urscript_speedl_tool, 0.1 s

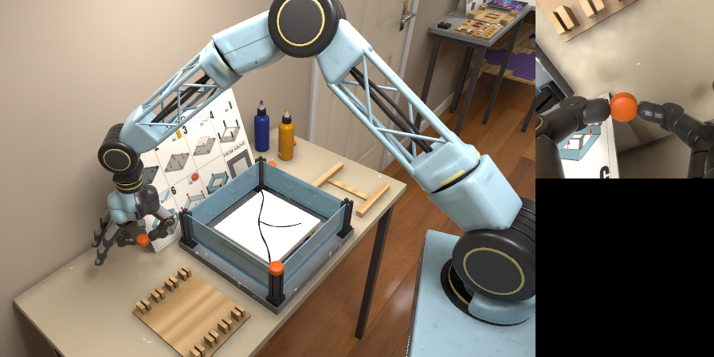R -312 813 778, -2 100 0, -94 -2 -35, 27, tips 0 -27 158, 30 106 171, 0 23 160, -30 108 169. Base. Camera 897, 0 62 78, 100 0 0

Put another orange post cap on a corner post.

speedl(in_tool([-0.020, -0.086, -0.132, 0.05, 0.03, -0.93]), a=5)
rq_move(234)
set_thumb([0.000, 0.000, 0.000])
set_index([0.000, 0.000, 0.000])
set_middle([0.000, 0.000, 0.000])
set_ring([0.000, -0.015, 0.006])
set_base([0.000, 0.000, 0.00])
